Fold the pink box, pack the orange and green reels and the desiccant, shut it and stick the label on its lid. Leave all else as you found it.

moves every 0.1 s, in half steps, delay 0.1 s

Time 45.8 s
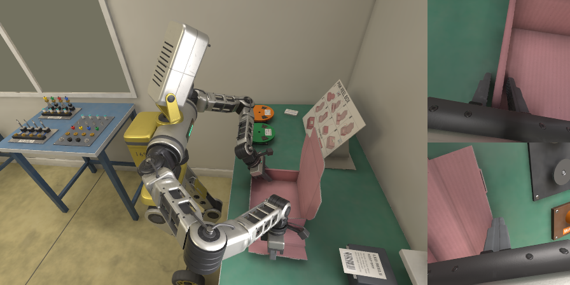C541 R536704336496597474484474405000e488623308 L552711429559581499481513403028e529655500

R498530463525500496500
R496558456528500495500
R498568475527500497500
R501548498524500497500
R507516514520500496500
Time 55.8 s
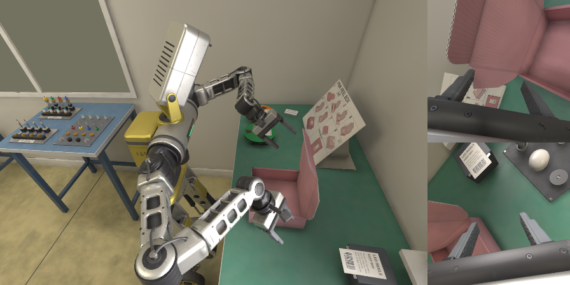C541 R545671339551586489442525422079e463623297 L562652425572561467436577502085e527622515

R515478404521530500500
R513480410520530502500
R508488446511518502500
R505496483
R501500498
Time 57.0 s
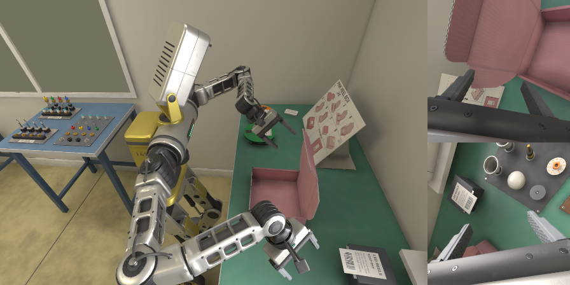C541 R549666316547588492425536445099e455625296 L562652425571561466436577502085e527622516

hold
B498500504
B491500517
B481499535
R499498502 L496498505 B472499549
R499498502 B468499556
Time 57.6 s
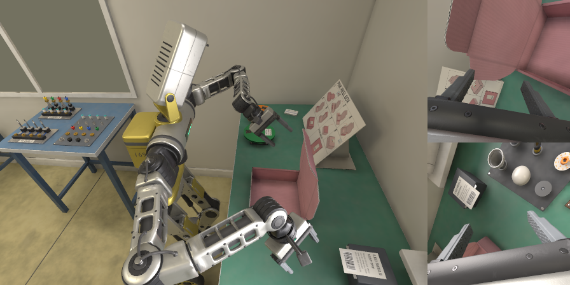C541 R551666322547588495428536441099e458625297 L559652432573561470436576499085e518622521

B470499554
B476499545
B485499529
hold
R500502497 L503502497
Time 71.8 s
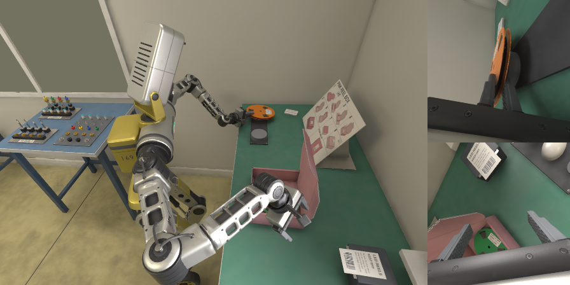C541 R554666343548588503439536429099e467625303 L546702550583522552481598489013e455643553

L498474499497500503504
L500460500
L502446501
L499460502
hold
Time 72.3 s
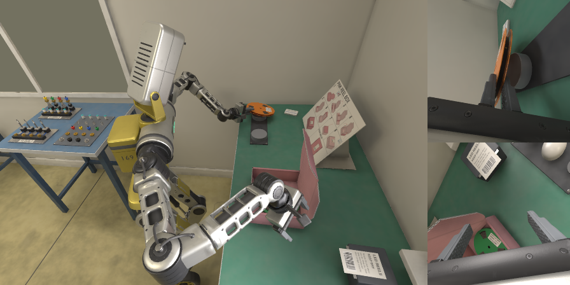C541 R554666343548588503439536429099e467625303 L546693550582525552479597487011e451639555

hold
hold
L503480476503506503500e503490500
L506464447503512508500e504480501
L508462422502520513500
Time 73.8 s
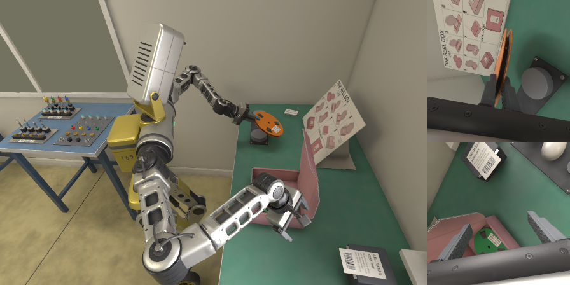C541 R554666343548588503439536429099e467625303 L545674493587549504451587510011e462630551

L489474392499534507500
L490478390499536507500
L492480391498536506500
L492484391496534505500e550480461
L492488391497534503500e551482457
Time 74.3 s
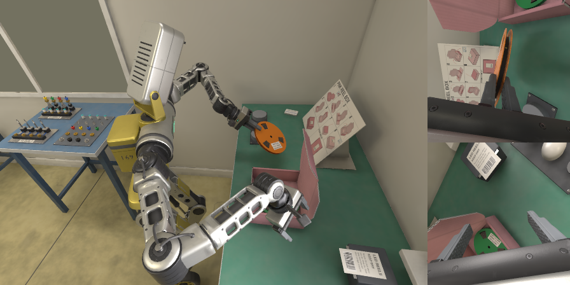C541 R554666343548588503439536429099e467624303 L543668463579556475450583526011e475624544

L494496391496532502500e553490448
L497502391494532500500
L499512392494532500500
L505520395494530500500
L509534402494526500500
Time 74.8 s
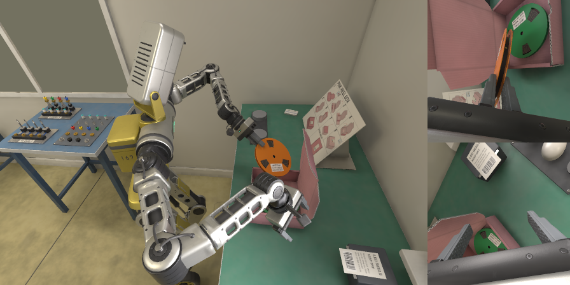C541 R554666343548588503439536429099e467625303 L541668433566556450458582538011e490622529

L510548413493524499500
L510554437494518498500
L512554462494510498500
L512552481496504499500
L509548489
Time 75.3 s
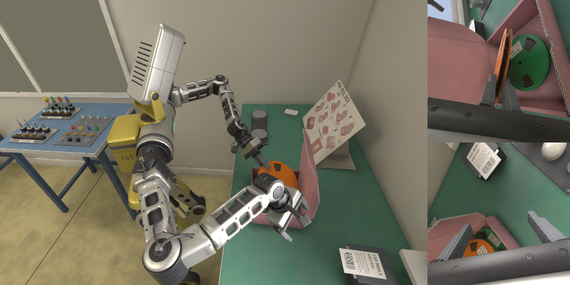C541 R554666343548588503439536429099e467625303 L544681412554553435466585541011e498633516

L505536494500500500500
L504520495500500500539
L505504494502500501500
L507494492505500504540
L509494492509500508540
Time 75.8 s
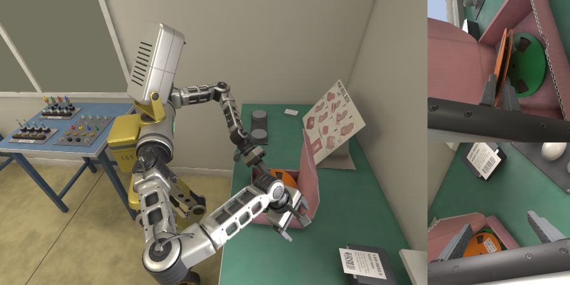C541 R554666344548588503439536429099e467625303 L546689410553554435466584542011e499638512

L509502489512500511540
L511512488515500513540
L509520487518500513540
L507532492518500513538e512458444
L503542497519500514500e509468444
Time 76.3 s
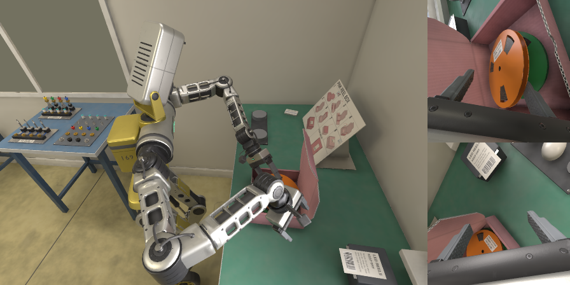C541 R554666343548588503439536429099e467625303 L548691406547567442458574552092e503626502

L503544500521500516500e506474444
L500540500518500516500e504482450
L495522506511500509500
L488506514
L484498518
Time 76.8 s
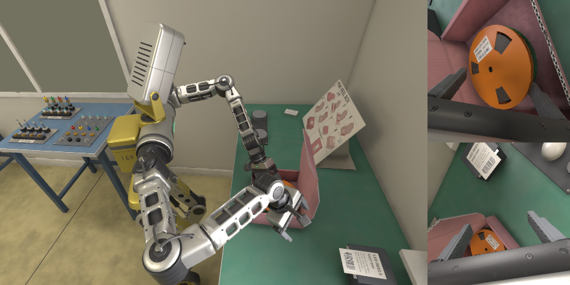C541 R554666343548588503439536429099e467625303 L549701406538580454449559563110e505620490

L487494518
L491496511
L495500506
hold
hold
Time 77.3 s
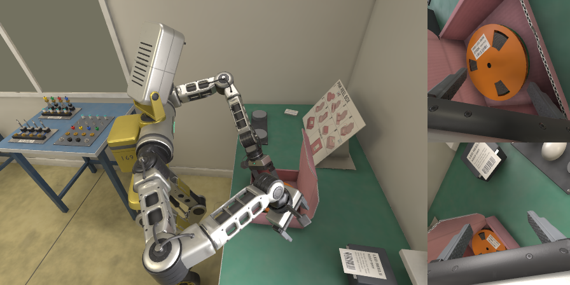C541 R554666343548588503439536429099e467625303 L546700410538580454449559563110e504618493

R490494505492500506500 L497478503
R475486513485502511500 L495450506
R456476528482502514500 L495424506
R440472541483502517500 L493414508499500502500
R431472548485502517500 L489424522492502506500
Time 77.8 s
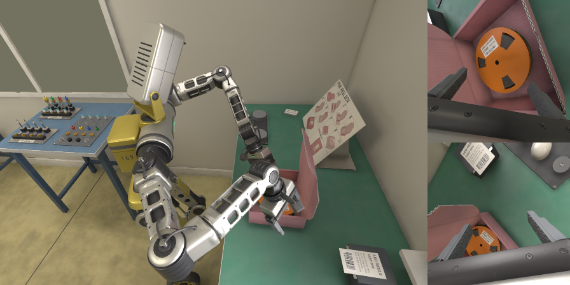C541 R546662348540591493436523426099e470623304 L545687411538581454449559562110e502612496

R428478549490504515500 L484444542485506511500e476484572
R436488540492504515500 L480466571481506513500e467506601
R451496526494502513500 L478480592482506511500e458528615
R473500513498500509500 L477494602484506510500e448544617
L480502605486508509500e440552607
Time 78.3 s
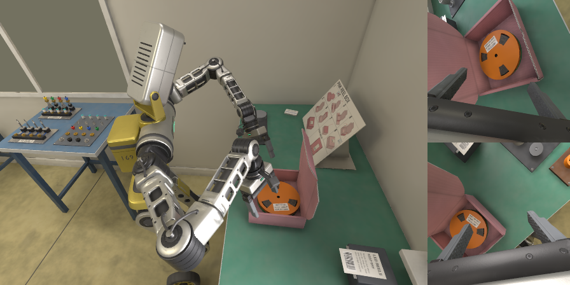C541 R530658358528595484433508427099e475618307 L540676428528576442446563556110e494610518

L481506603486508509500e434560596
L481506600486508509500e432554581
L483504586489508509500
R500500500 L487502563492508506500
L494502532496506505500
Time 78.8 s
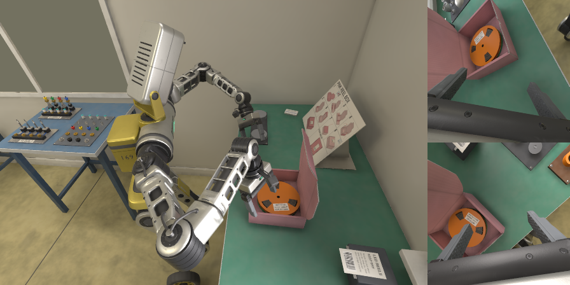C541 R530658358527595485433508427099e475618307 L535676455517570431444565552110e477623542

L498502509499502502500
hold
L500500500
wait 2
B505500497
B516500490
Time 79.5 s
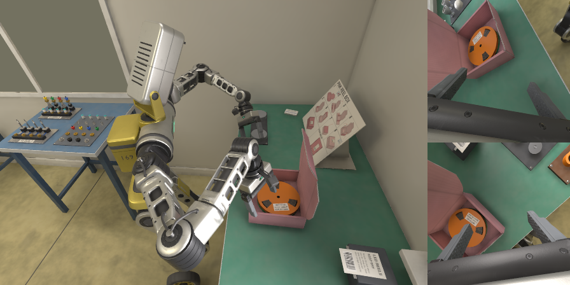C541 R530658358527595485433508427099e475618307 L534677457516570430445565552110e474626544

B532499480
B545499473
L505502497 B551499469
B548499470
B539499476
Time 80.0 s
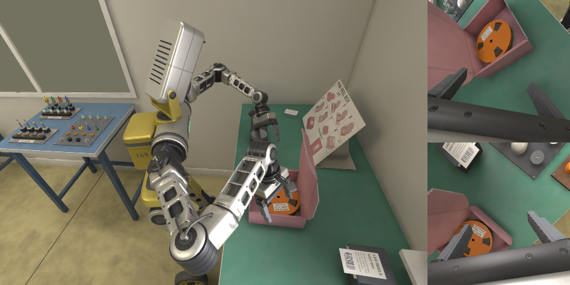C541 R543658351526595483427508432099e484618305 L555677449510570429449565556110e501626541

B524499485
L497498503
L495498503
L496498502
hold
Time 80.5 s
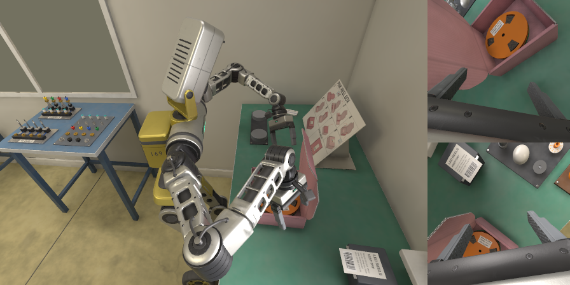C541 R550658346525595482424508436099e489618302 L567677444506570429452565559110e518626538

hold
hold
L506496527510496501500
L515496556521490500500
L522504584525486498500
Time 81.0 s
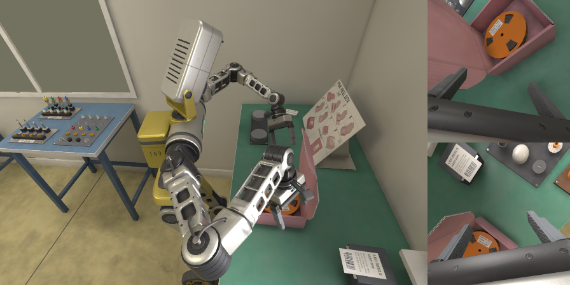C541 R550658346525595482424508436099e489618302 L567677446507572431451563560110e517625538

L525516602527486500500e470482522
L530524611528486501500e473484519
L533526611528486501500
L535528608527486500500
L537528610528486498500
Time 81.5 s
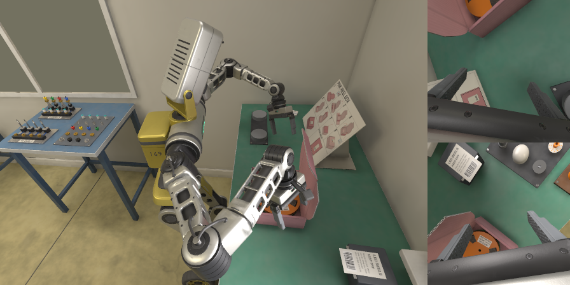C541 R550658346525595482424508436099e489618302 L574681473515587452442547567110e510621543

L538528608531484498500e495494503
L541528608532482496496e503488497
L544526608532482496500
L544526608534482498493
L545524606534482495500
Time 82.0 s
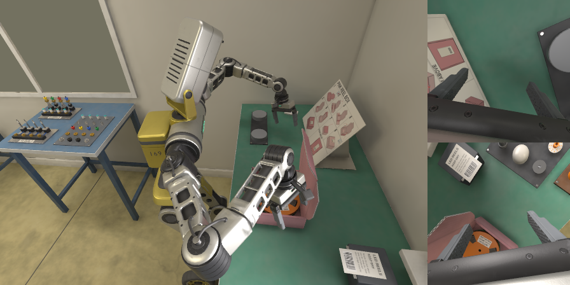C541 R550658346525595482424508436099e489618302 L585688503522596482433529568106e510620544

L545522606535482493500
L545522606534482495500e527498478
L546522605532482494495
L546520605532482491500
L546522605532484491500
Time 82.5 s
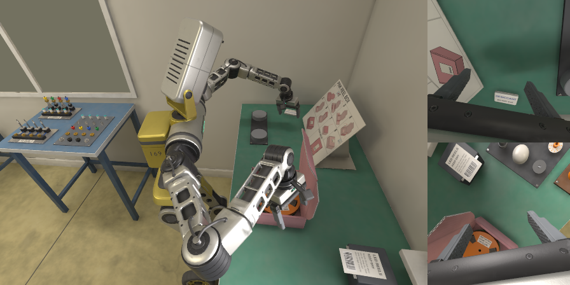C541 R550658346525595482424508436099e489618302 L598695533526595516422511562098e516621539

L544526605531484492500
L540532599528484493500
L532532579525488493500
L522530554521490492500
L512518526512494495500
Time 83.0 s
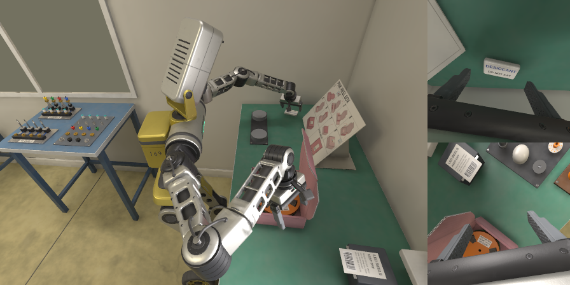C541 R550658346525595482424508436099e489618302 L608702560528585545414501551098e525630530

hold
hold
hold
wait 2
L498502499
hold
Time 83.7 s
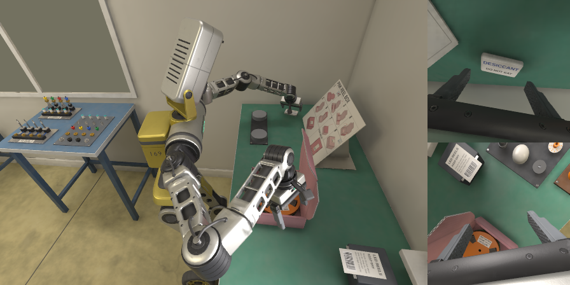C541 R550658346525595482424508436099e489618302 L610704563528582550413500549098e527633527

hold
L499500502
hold
L500500500
L503512503500500500497
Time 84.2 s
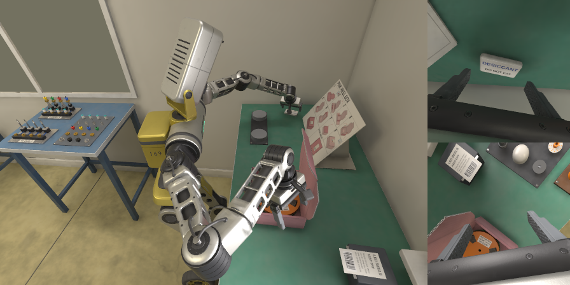C541 R550658346525595482424508436099e489618302 L609704563528582550413500549098e527633528

L505534507
L505542510500502500497
L505534510
L503518505500500500497
L502508501
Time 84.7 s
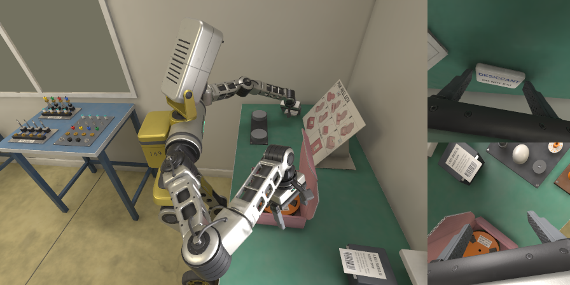C541 R550658346525595482424508436099e489618302 L610712565528582550413500550089e529640524

L500502500500500500497
hold
L499498502501500498497
hold
L500500500500500500497
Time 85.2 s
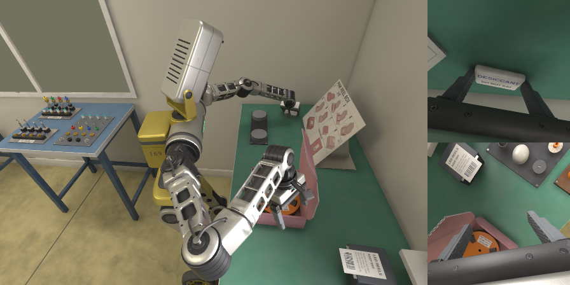C541 R550658346525595482424508436099e489618302 L610712565529581550413500550083e529641523

hold
L501500498500500500497
hold
L500494500
L499484502500500500497
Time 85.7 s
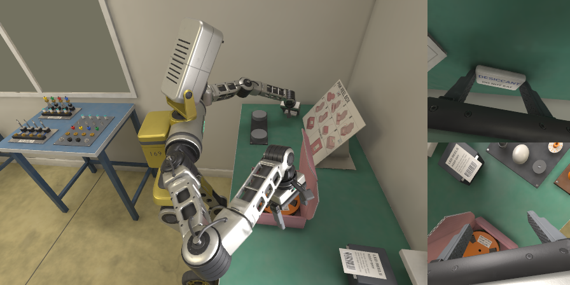C541 R550658346525595482424508436099e489618302 L611712565529581550413500550079e529641523

L499464502
L500446500
L495442488498502506500
L482456466494506513500
L469472441494510516500
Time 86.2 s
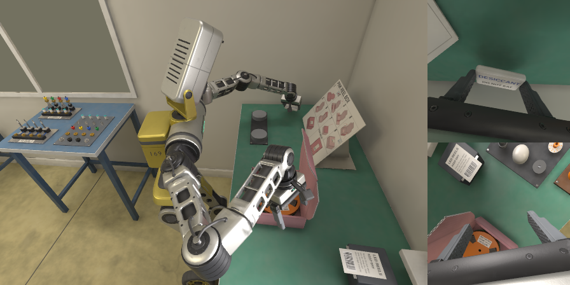C541 R550658346525595482424508436099e489618302 L610701563527583549414498551079e527633528

L455484418494512516500e479456527
L447488403494512516500
L444490400494512516500
L444490403492510515500
L443490405492510512500
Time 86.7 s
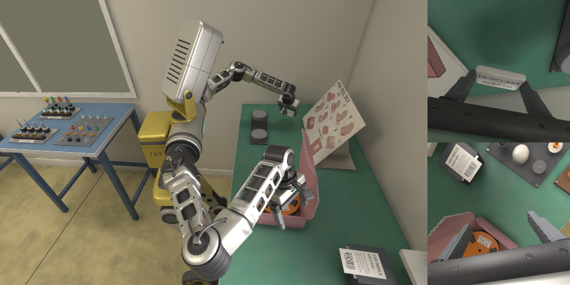C541 R550658346525595482424508436099e489618303 L597697540520589542421489560079e521623534

L443488402494512510500e489474506
L443486402494512510500
L443486402492512512500
L441488403492514512500
L449488413492514509500
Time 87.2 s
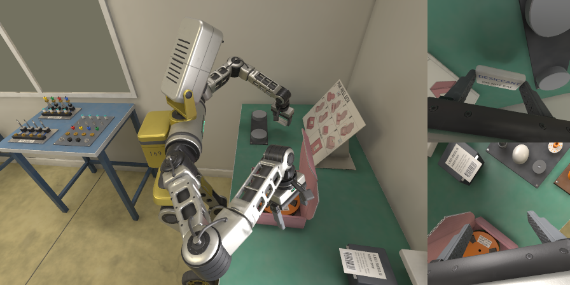C541 R550658346525595482424508436099e489618302 L581693513515593534430486570079e519617536

L460492430492514509500
L476496455493512508500
L490500481
hold
hold
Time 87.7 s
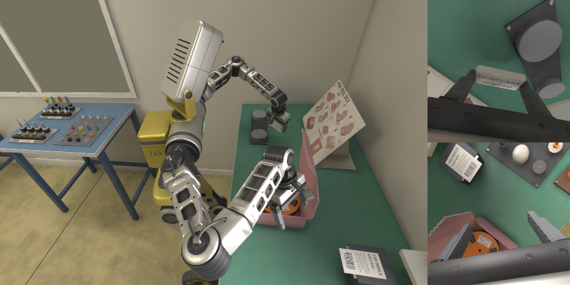C541 R550658346525595482424508436099e489618302 L573691500513595528438486577079e520616535

hold
B498500496
B494500483
B488500466
R497500497 L500498497 B483501451
B480501441
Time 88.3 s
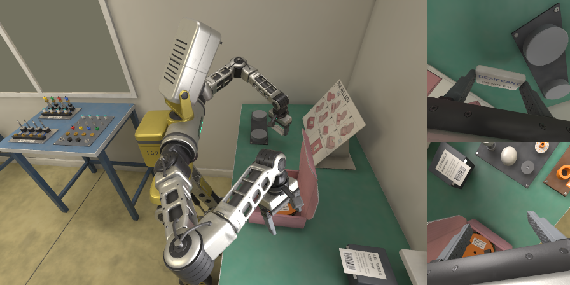C541 R540658340524595480419508441099e480618301 L575691492515595527443486581079e522616531

B479501436
R498500499 B480501438
B482501446
L500500500 B486501458
R503500503 B491501474
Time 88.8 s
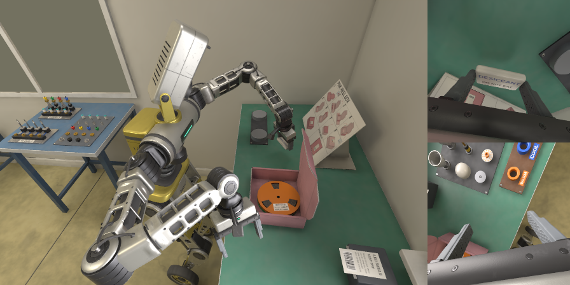C541 R507658324519595475408508461099e439618300 L575691464521595523463486592079e533616514

L502500501
R504500501 L502502504e497494503
hold
R500500500
L498498499
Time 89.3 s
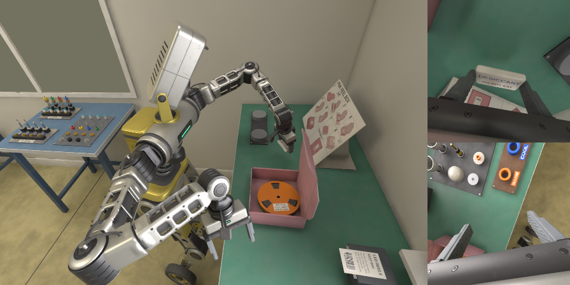C541 R503658323518595475407508463099e432618301 L575691462521595523465486593079e535615511

hold
hold
L492478482501490496500
L482458460502482491500
L470462434505478488500
L462476416506474487500
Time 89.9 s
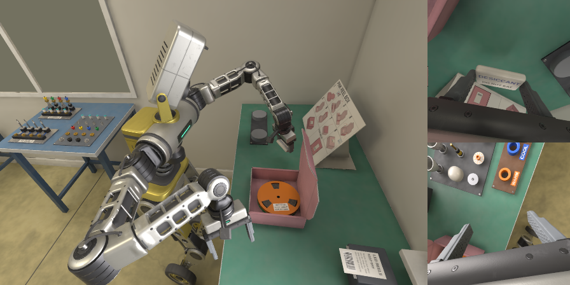C541 R503658323518595474407508463099e432618301 L572685456523594526457486589079e536613508

L461488408506470487500e523482398
L464494407505468486500
L467498410505468486500
L472504411505468486500
L473512407503470484500
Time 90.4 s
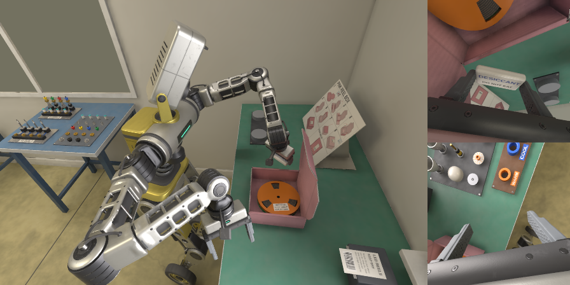C541 R503658323518595474407508463099e432618301 L562683430527589538431489572079e541610480

L471526405503474484500e485522381
L472542411505476486500
L474554421503476487500
L481558446502480489500
L490556470501486490500
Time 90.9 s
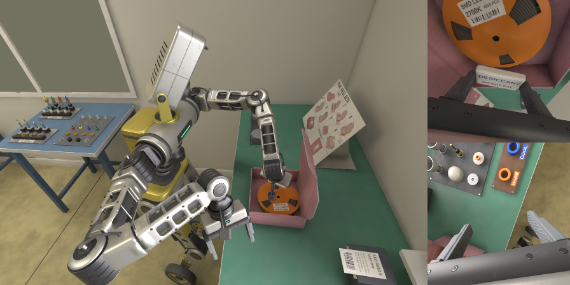C541 R503658323518595474407508463099e432618301 L555693407527583549415497552079e537619449

L496552489500492494500
L500546497
L500532500500500500500
L500518500500500500521
L500508500
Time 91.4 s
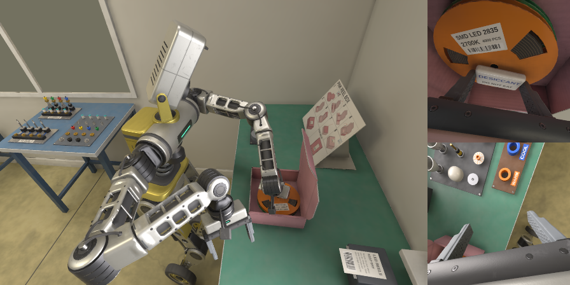C541 R503658323518595475407508463099e432618301 L554705405527582551412500547079e534629442

hold
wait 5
L502500501
hold
hold
hold
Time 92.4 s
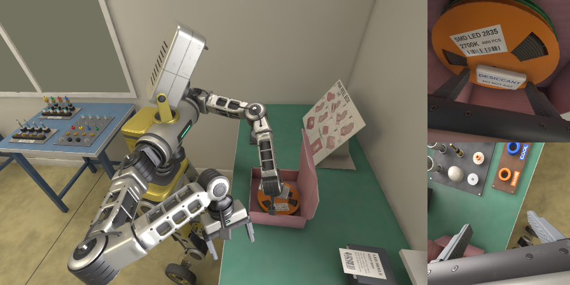C541 R503658323518595475407508463099e432618301 L554706405527582550412500548100e534630442

R511498502504508495500 L503482503493494496500
R526496504509518489500 L503464508485488492500e515460532
R550498507513524488500 L505454518478482491500
R574500507515528486500 L508452531475478489500
R588504508516528488500 L511454542474478490500
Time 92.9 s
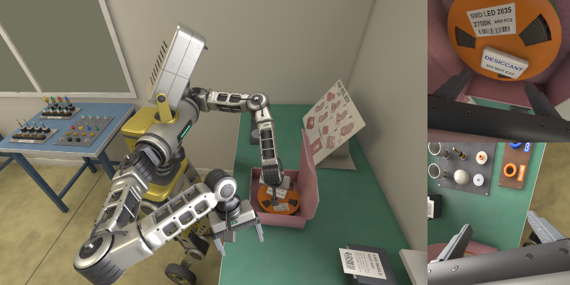C541 R511658323522595479404517478099e435617301 L555698407528586543408511537100e537623448

R590506510516528488500 L509458548474478490500
R586506511518530486500 L508462552474478490500
R580504512518530486500 L508466555475478492500
R571504510518528486500 L508468555474476493500e500472591
R564504509518528489500e536496513 L508468552474476493500
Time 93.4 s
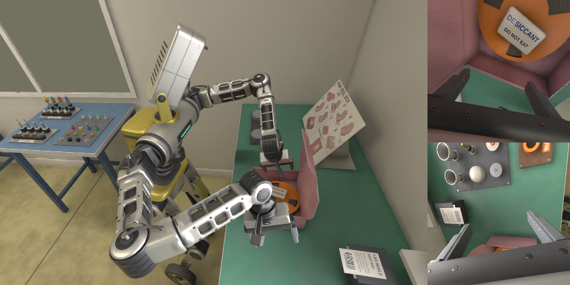C541 R535659326528595488405529509099e452616304 L557687421529592526404526513100e542614473

R557502508518528489500 L507468549474476493500
R554502508518528489500 L510470546474476493500
R552504508521528489500 L514470544476476494500
R550502507521528492500 L523470541474478496500
R550502507521528492500 L529468539474478496500
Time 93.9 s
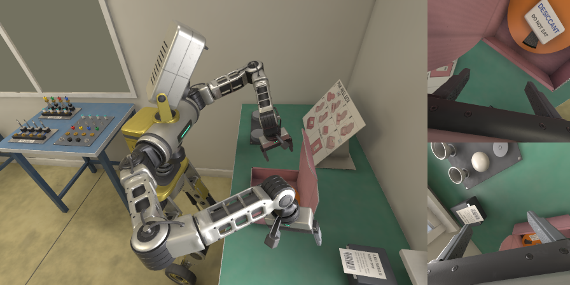C541 R550660328535594497414533540099e462617308 L561678434531595509407532483100e539609497

R549504508521528492500 L536468537474476496500
R549504508521528492500 L546468535474476496500
R549504508521528494500 L555468535473478498500
R549504508521526494500 L565470535473478498500
R547502510524526494500 L572472534473478498500
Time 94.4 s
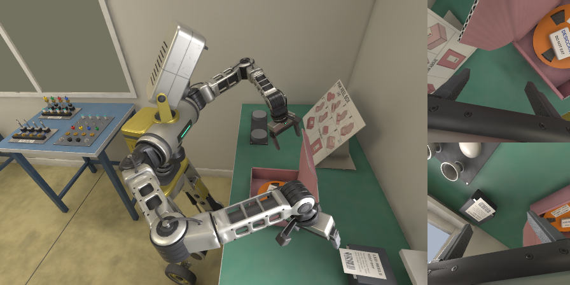C541 R564661331541591505431527567099e470619312 L573669445534594491414527456100e532612516

R545504510524526494500 L576474529472478499500
R543504511522526496500 L578476526472478499500e488508519
R538504515524526497500 L574482519472480499500e494506510
R532504515524526497500 L563486510472480499500e499508504
R523504513520522499500 L544492499476482500500
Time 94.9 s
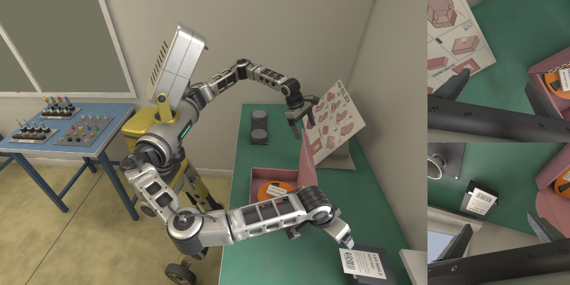C541 R575662334547587514451512587099e478622317 L593663451538589474426512434100e528615522

R516502509515516498500 L526498491482486500500
R507502504507508498500 L512500492490494499500
hold
R500500500500500500500
L497500500500500500500
R499500504 L497500497
